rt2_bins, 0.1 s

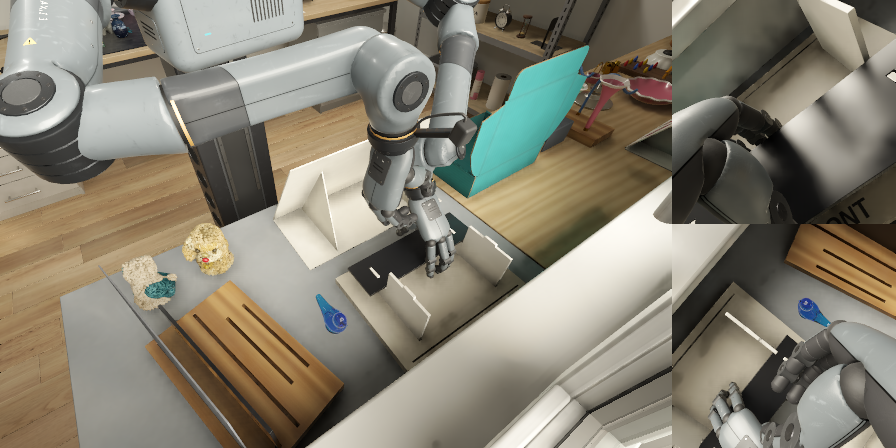R 538 24 280, 9 70 -70, -9 -70 -71, 28, tips 16 24 123, 26 69 124, 6 69 125, -15 69 121. L 509 121 50, -10 1 -99, -98 16 10, 96, tips 17 13 122, 29 -107 123, 6 -107 125, -18 -107 121. Base. Camera 755 -336 665, -51 45 -73, 66 75 0

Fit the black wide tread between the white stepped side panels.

0 127 121 125 122 127 130 203 128 129 128 128 127 128 128 127 128 128 127 128 129 128 137 128 128 128 0 128 128 128 128 128 128 128 128 128 128 128 128 128 128 128
